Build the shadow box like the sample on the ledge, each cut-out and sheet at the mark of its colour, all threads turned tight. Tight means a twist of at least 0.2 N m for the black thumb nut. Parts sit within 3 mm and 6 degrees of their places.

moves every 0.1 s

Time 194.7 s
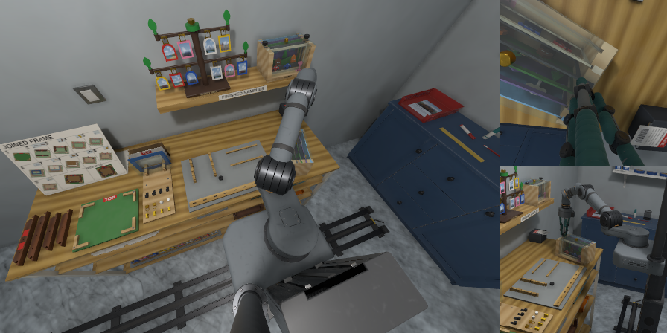C558 R559678428500600500403500526025e541587375

hold
hold
hold
hold
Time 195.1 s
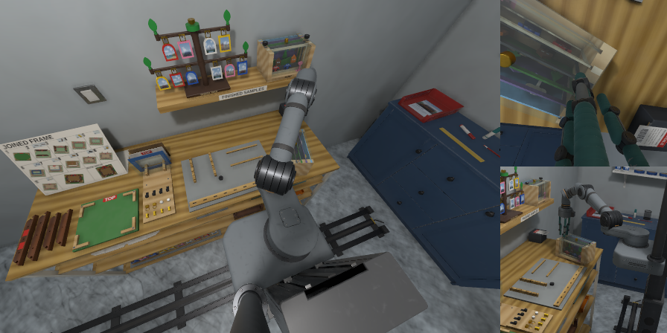C558 R559678428500600500403500525040e540587375

R500500499500496500500
R500500500500475500500
R500500500500453500500
R501500500500442500500
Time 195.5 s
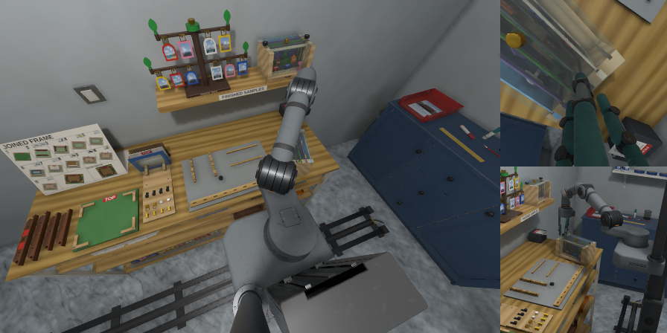C558 R559678428500600500401500489040e541586375

R501500500500440500500
R500500500500440500500
R500499500500441501500
R500499500500440501500
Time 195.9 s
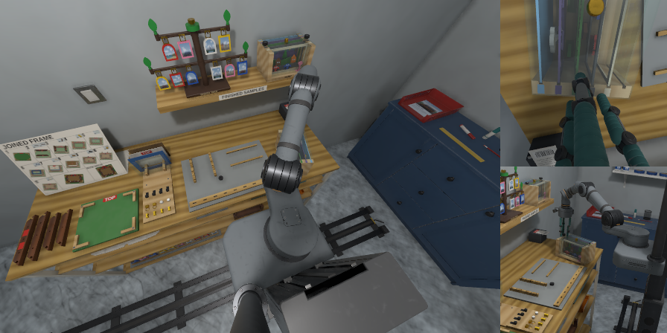C558 R559678428500600500447500415040e543584376

R500500500500441500500
R500500500500441500500
R500500500500441501500
R500500500500440501500
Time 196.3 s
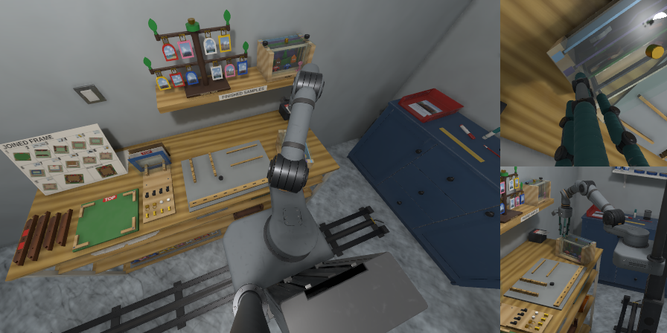C558 R559678428500600500532500405040e545582376

R500500500500440501500
R500500500500441500500
R500500500500441500500
R500499500500440501500
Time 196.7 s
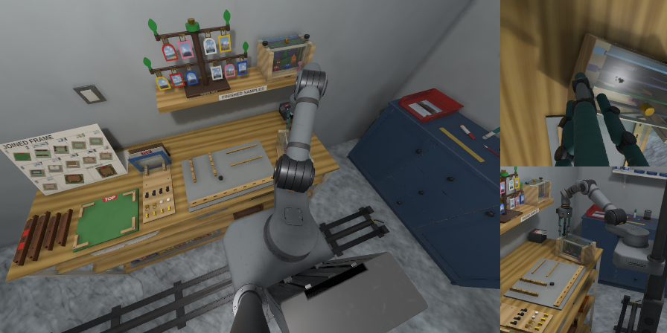C558 R559678428500600500590500456040e547581376

R501500500500440501500
R501500500500441500500
R500500500500441500500
R499500500500441501500
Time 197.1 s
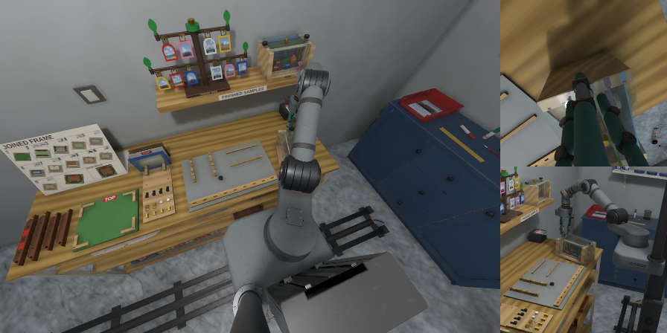C558 R559678428500600500590500543040e549580375

R500500500500441501500
R500500500500440500500
R500500500500445500461
R500500500500465500500
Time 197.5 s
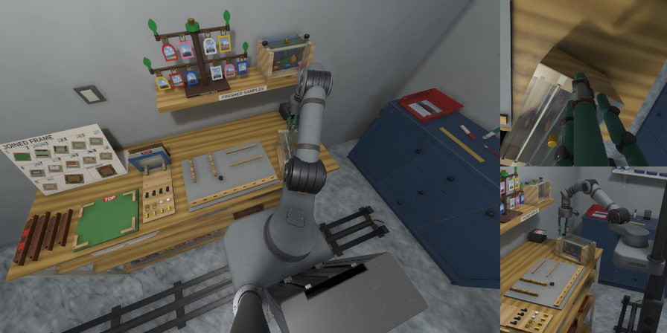C558 R559678428500600500514500599040e550580375

R500500500500487500500
hold
hold
hold
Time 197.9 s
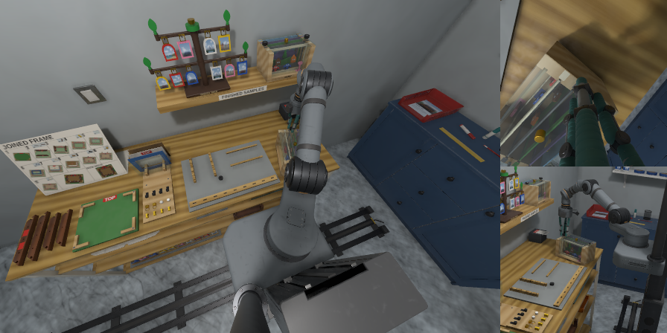C558 R559678428500600500503500600025e551581375

hold
hold
R499499500500504500500
R499499500500525500500
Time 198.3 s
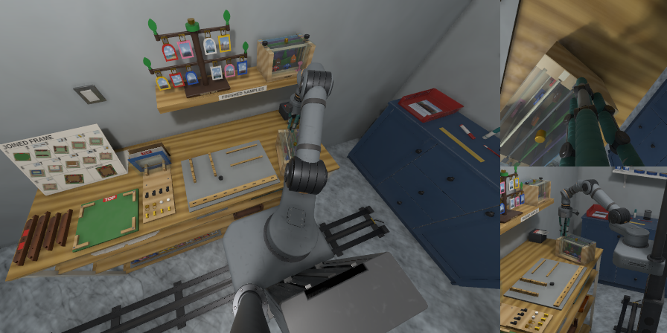C558 R559678428500600500505500600025e551580375

R499499500500548500500
R499499500500558500500
R499499500500559500500
R499499500500560500500
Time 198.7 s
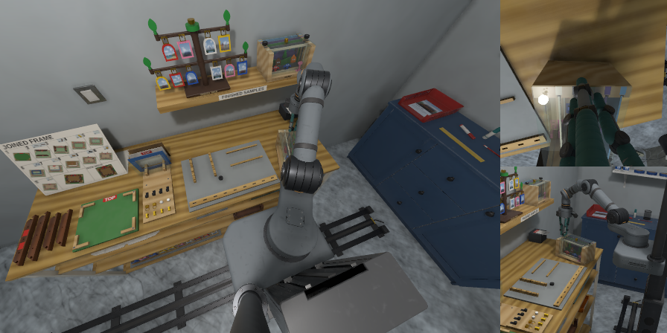C558 R559678428500600500575500567025e549580375

R499499500500560500500
R499499500500559500500
R499499500500560500500
R499499500500560500500
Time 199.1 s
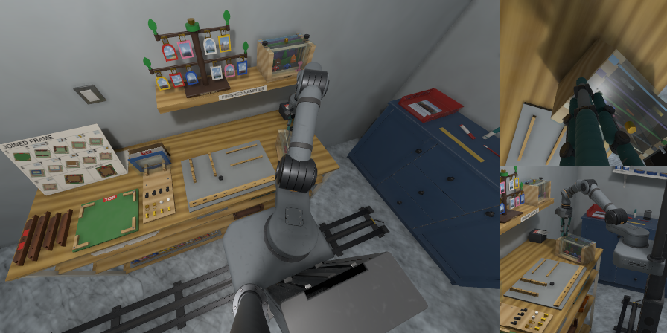C558 R559678428500600500600500495025e547580375

R500499500500560500500
R500499500499559500500
R500499500499560500500
R500499500500559500500
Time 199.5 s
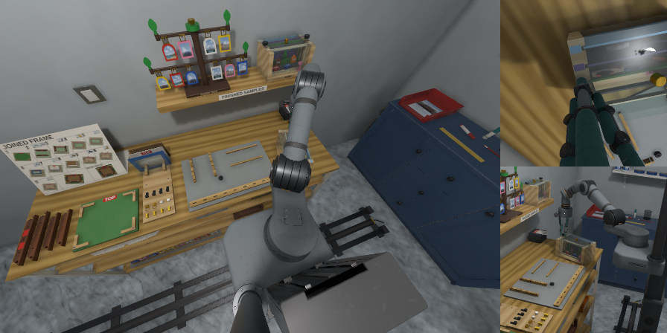C558 R559678428499600500549500413025e545581376

R500499500500560499500
R500499500500560499500
R500499499500559500500
R500499499500559500500
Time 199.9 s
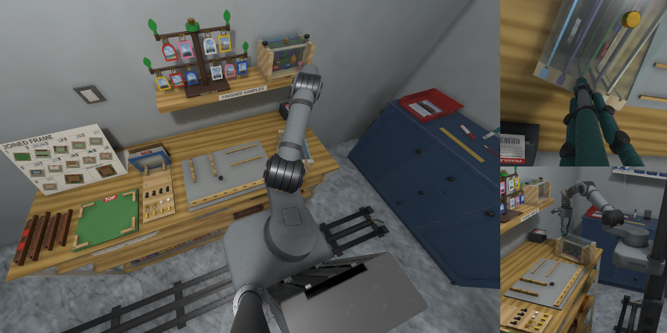C558 R559678428499600500462500407025e543583375

R500499499499560499500
R500499499499560500500
R500499499499560500500
R500499499499560500500
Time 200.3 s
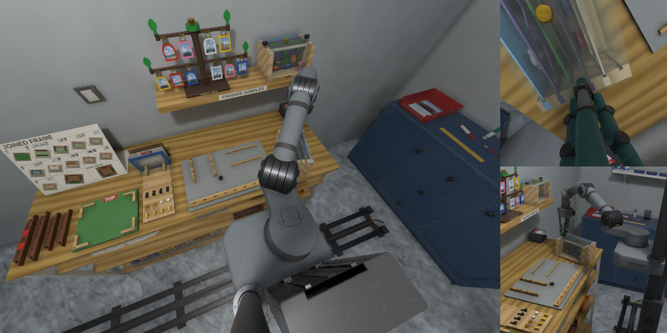C558 R559678428499600500404499472025e542586375

R500499499499556500500e499502499
R500499499499535500500
R500499499499513500500
hold
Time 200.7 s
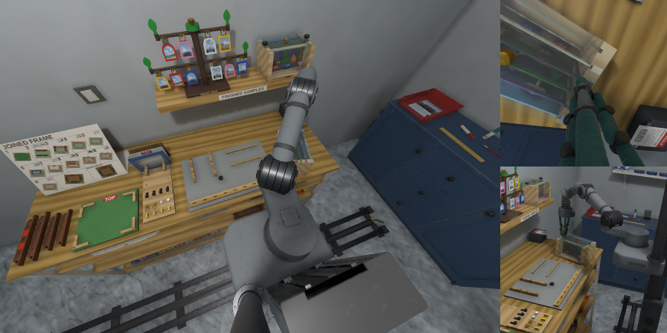C558 R559678428499600500403499525025e541586375

hold
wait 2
R499498498
hold
hold
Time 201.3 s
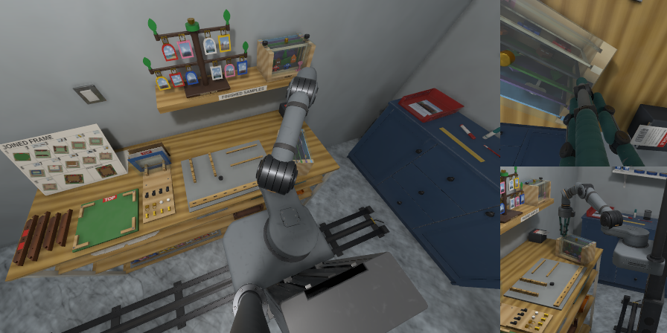C558 R559678428499600500403499526025e541586375

R499498498500500500515
hold
hold
hold
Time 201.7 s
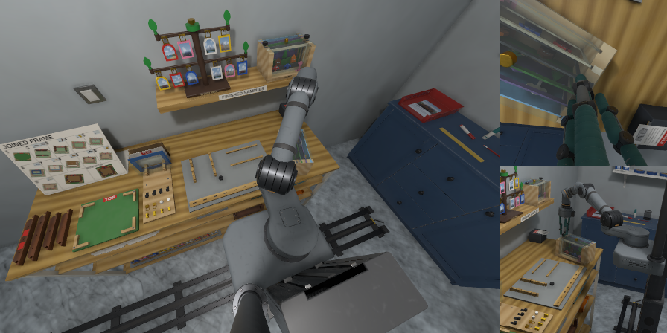C558 R559677428499600501403499526038e541586375

hold
hold
R500500499500495500500
R500500499500475500500
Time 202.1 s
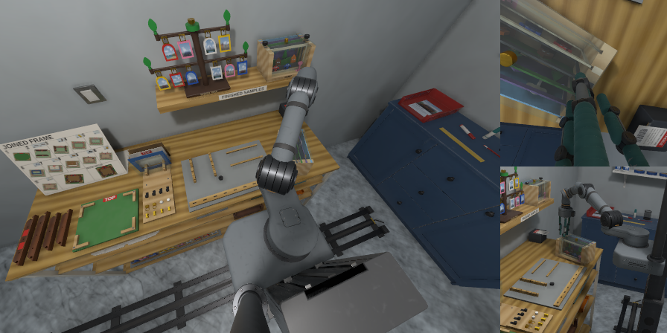C558 R559677428500600500403499523040e541586375

R500500500500454500500
R501499501500443500500
R501499500500442500500
R500500500500441500500
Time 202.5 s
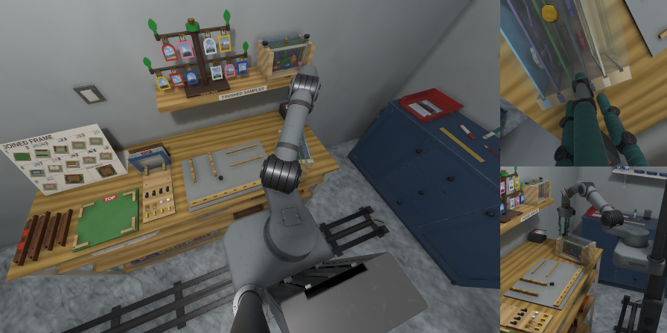C558 R559677428500600500415500448040e542583375

R500500500500442500500
R500500500500441501500
R500500501500442501500
R500500500500442501500
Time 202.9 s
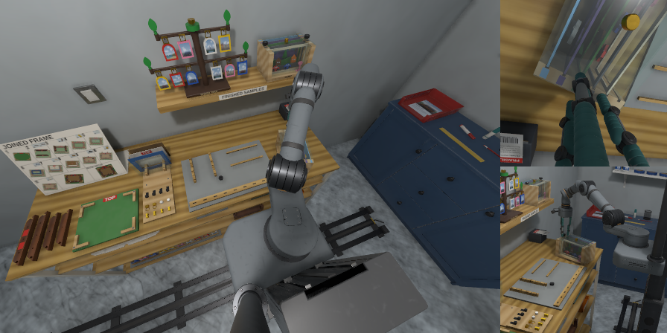C558 R559677428500600500485500401040e545582375

R500499500500441500500
R500500500500441500500
R500500500500442501500
R500500500500442501500
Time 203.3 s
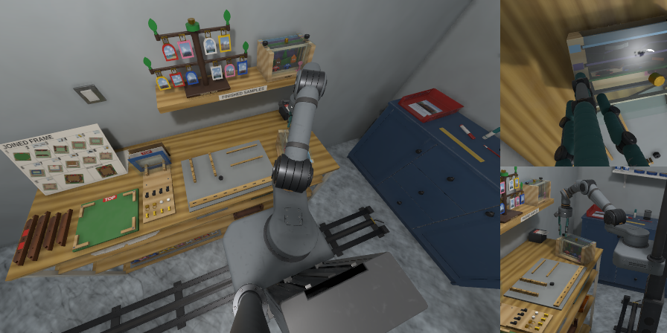C558 R559677428500600500567500426040e547580376

R500500500500441501500
R500500500500441500500
R500500500500443500500
R500500500500442501500
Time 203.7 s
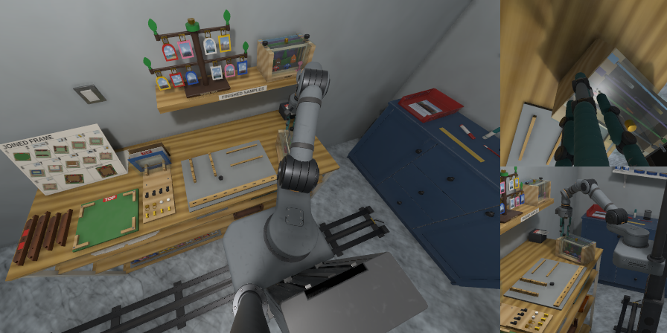C558 R559677428500600500600500505040e548580375

R500500500500441501500
R500500500500442500500
R500499500500442500500
R500499500500441500500
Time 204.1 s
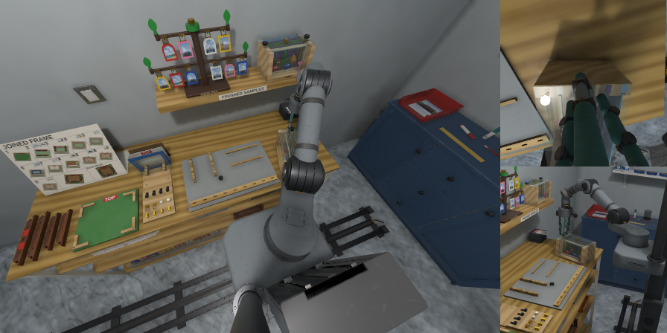C558 R559677428500600500561500580040e550580375

R500500500500441500500
R500500500500441500500
R500500500500446501460
R500500500500466501500
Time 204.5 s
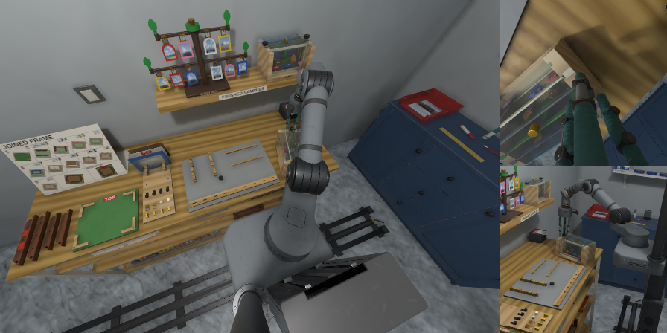C558 R559677428500600500488500599040e551580374

R500500500500487500500
R500500500
hold
hold
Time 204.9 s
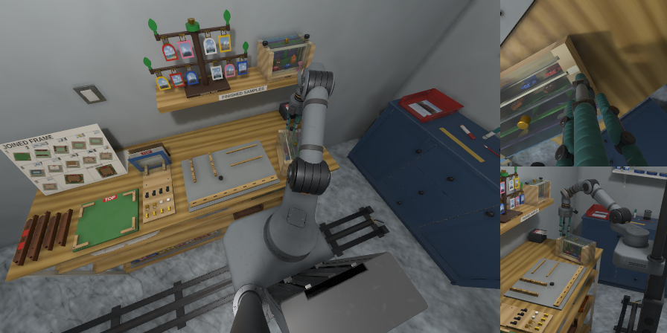C558 R559677428500600500468500595034e552580374

hold
hold
hold
hold
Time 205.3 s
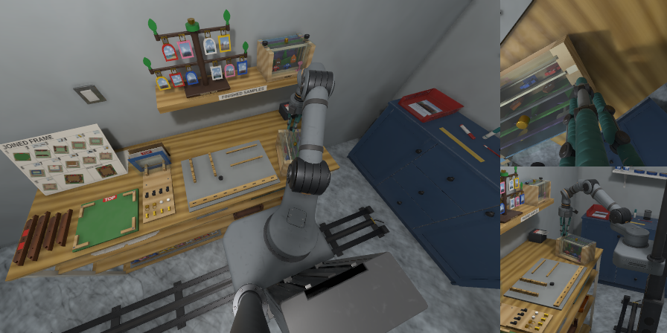C558 R559677428500600500468500595025e552580374

R499500499500504500500
R499500499500525500500
R499500499500547500500
R499500499499556500500
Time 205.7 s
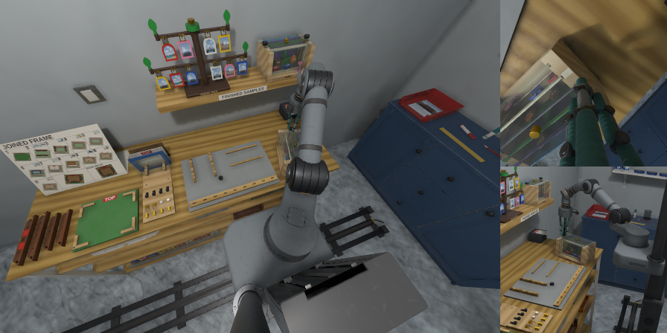C558 R559677428500600500492500600025e551580374

R499500499499559500500
R499500499500559500500
R500500499500559500500
R500500499500558500500
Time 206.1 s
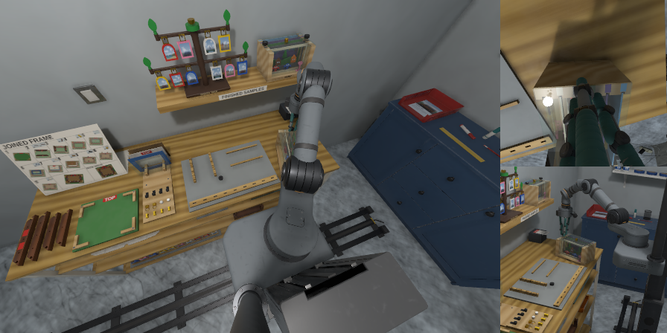C558 R559677428500600500579500562025e549579375

R500500499500559500500
R500500499500559500500
R500500499500559500500
R500500499500559500500
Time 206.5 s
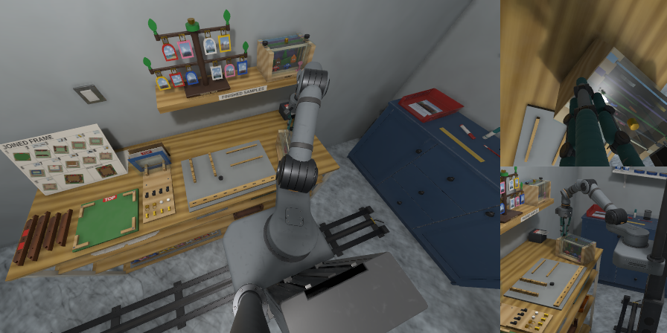C558 R559677428500600500598500478025e547580375

R500499498500559500500
R500499498500558500500
R500499498500558500500
R500499498500559500500
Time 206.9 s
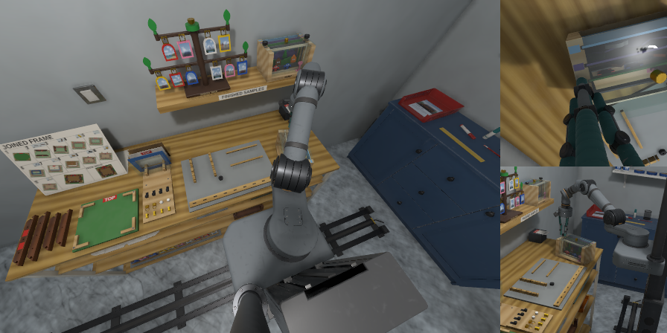C558 R559677428500600500545500411025e545581375

R500499498500559500500
R499499498500559500500
R499499498500559500500
R499499498500559500500
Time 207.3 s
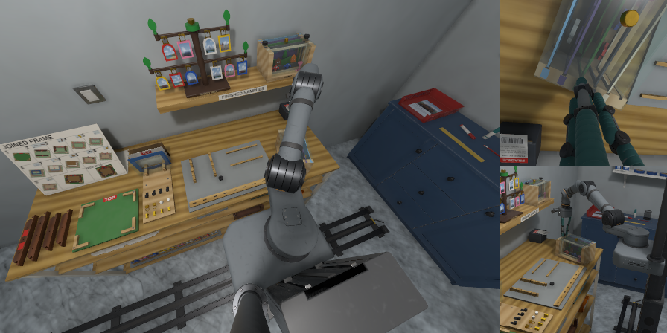C558 R559677428500600500460500408025e543582375

R499499498500559500500
R499499498500559500500
R499499498499555500500
R499499498499536500500
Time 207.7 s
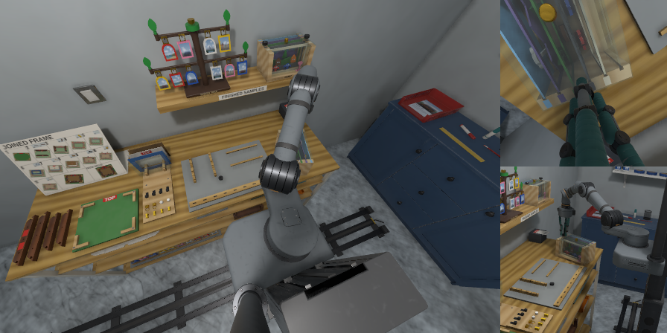C558 R559677428500600500405500468025e542584375

hold
R499499498500504501500
hold
hold
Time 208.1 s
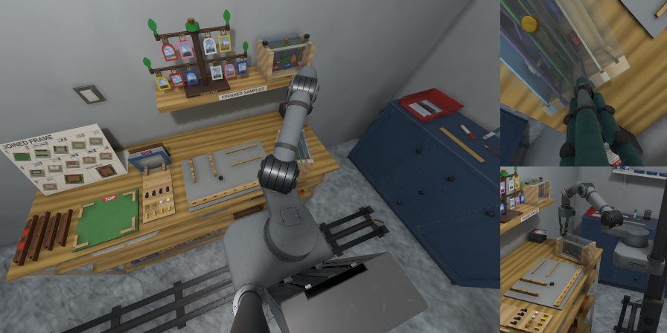C558 R559677428500600500402500480025e542585375

R499499499500501500514
hold
hold
R500500500
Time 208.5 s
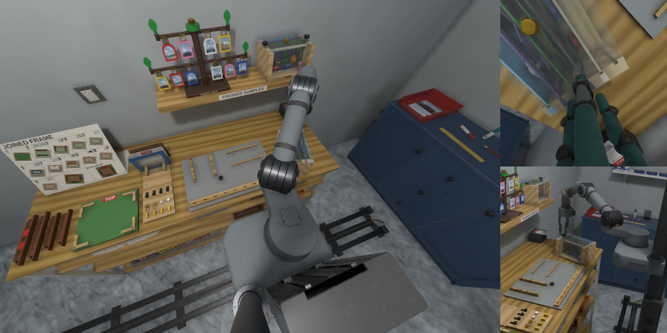C558 R559677428500600500402500481039e541585375

R500498500
R500485500
R497472498500496500500
R482474488500481500500
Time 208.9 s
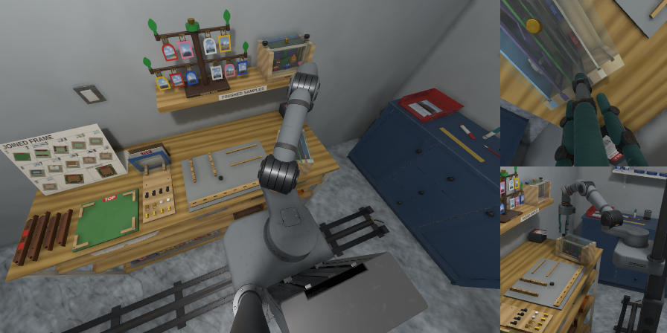C558 R558671428500600500402500478039e541581373

R465484479499465500500
R455492474499456500500
R455497472499454500500
R456500472499453500500
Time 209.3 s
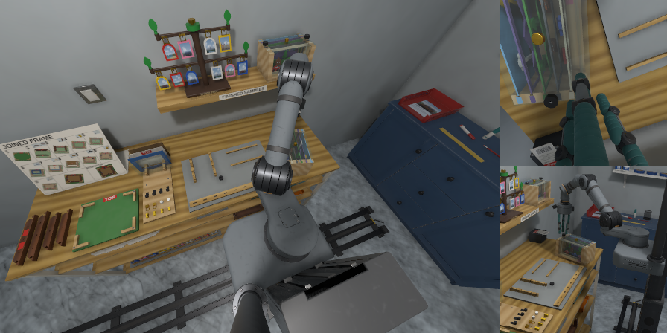C558 R542666417500600500432500427039e529568365

R456500472499453501500
R455500472499453501500
R454500472499453500500
R454500472499454500500
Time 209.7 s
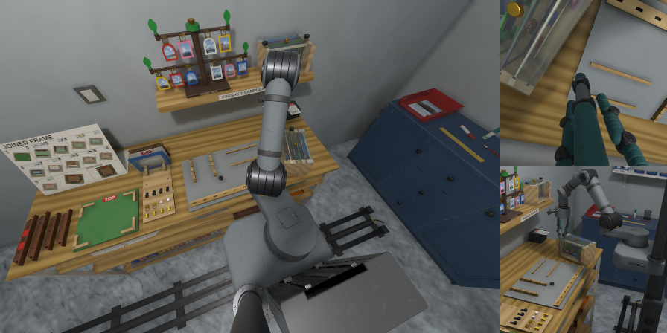C558 R522666405500600500496500400039e516559357

R455500472499454501500
R455500472499453501500
R456500472500453500500
R455499473500454500500
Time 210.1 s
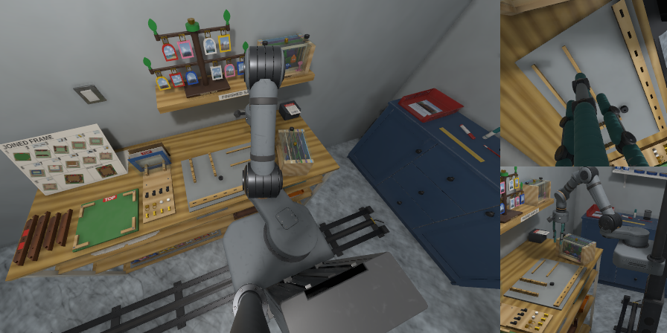C558 R505666394500600500555500416039e505553348

R455499472499454500500
R455500472499454500500
R455500473499454501500
R456500473499454501500
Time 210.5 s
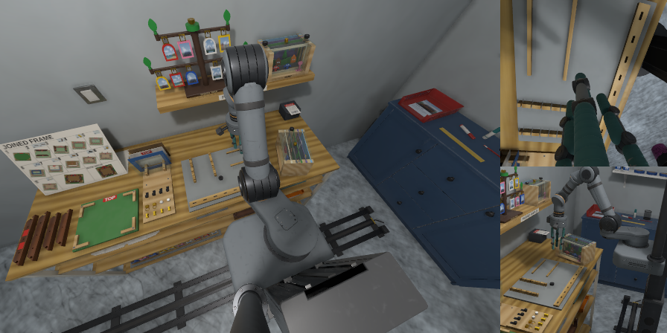C558 R483666380500600501598500480039e494550340

R456501473499454500500
R455505472499454500500
R456512473499455501500
R462530476499460501500
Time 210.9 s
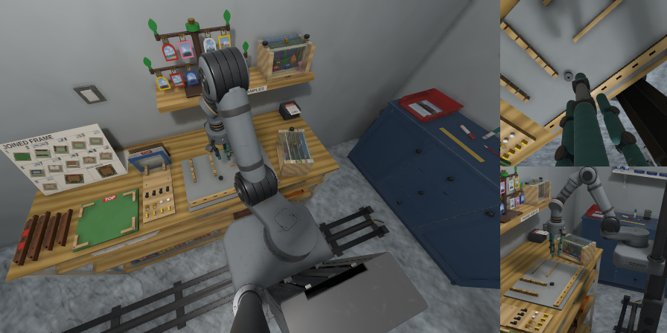C558 R464669368500600500588500547039e483550335

R471547482500469501500
R483558490500482501500
R493561496500493501500
R499552499
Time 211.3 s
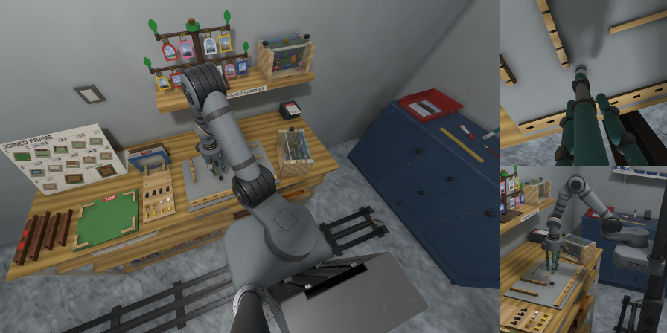C558 R455692363501600500569500573039e469564345

R501538500
R501521501
hold
hold
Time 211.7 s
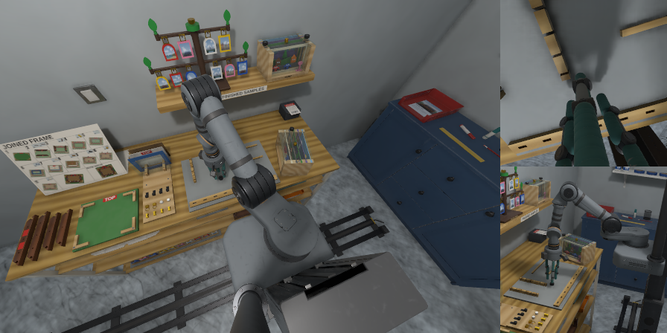C558 R455702363500600500569500572039e465572350

hold
hold
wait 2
R500501501
hold
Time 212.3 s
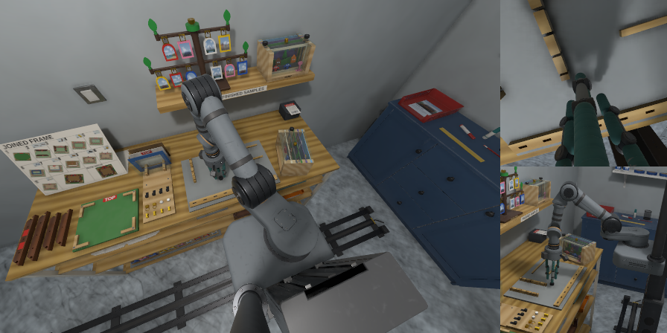C558 R455702363500600500569500572039e465572350

hold
hold
R501509499
R502517498
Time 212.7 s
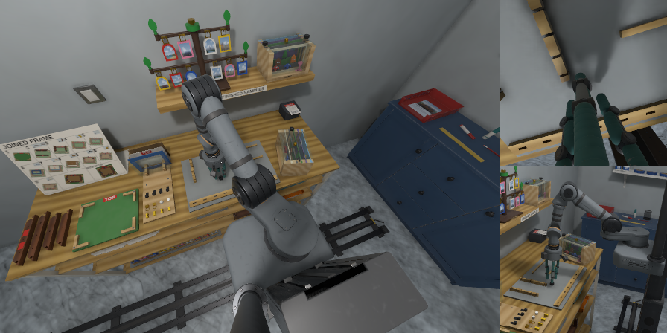C558 R455703363500600500569500572039e465573351

R501519499
R500516499
R500509499
hold
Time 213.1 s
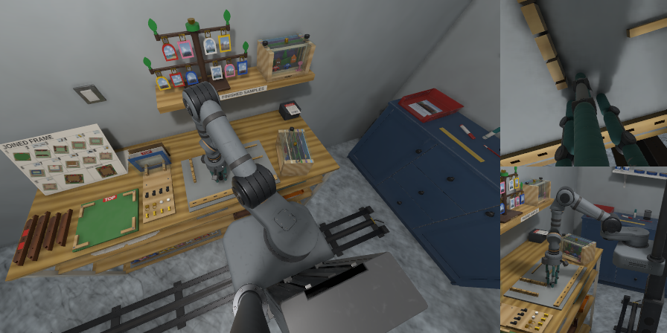C558 R456711362500600500569500572039e463579353

hold
R500500500500500500461
hold
hold
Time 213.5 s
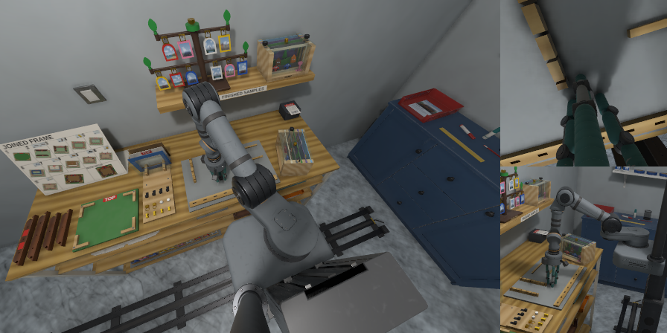C558 R456711362500600500569500572031e463579353

hold
hold
hold
hold
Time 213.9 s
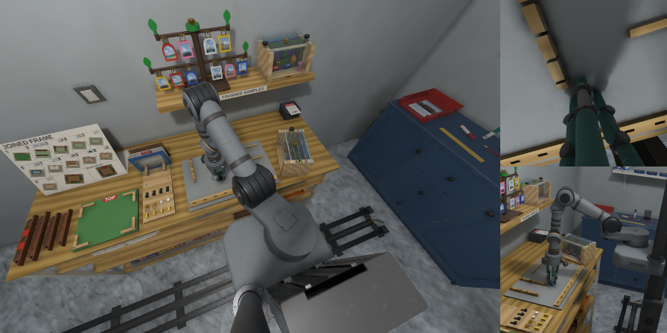C558 R456711362500600500569500572025e463579353

hold
hold
hold
R500486501
R500469501
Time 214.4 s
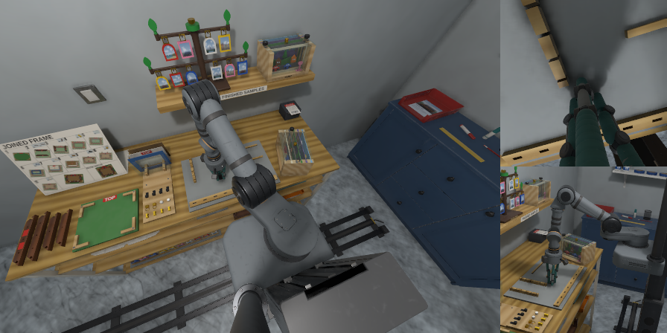C558 R456706362499600500569500572025e464577352

R501454500
R502445499500499499500
R506441500500497499500
R513443501499495499500
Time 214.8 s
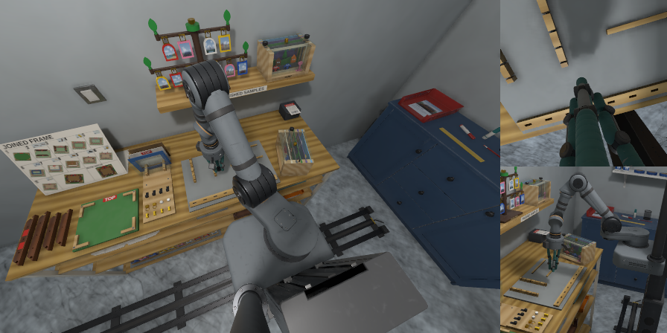C558 R458683363500600501567499574025e473559342

R527450502499490499500
R542461503499484499500
R553476504499479500500
R559489505499476500500
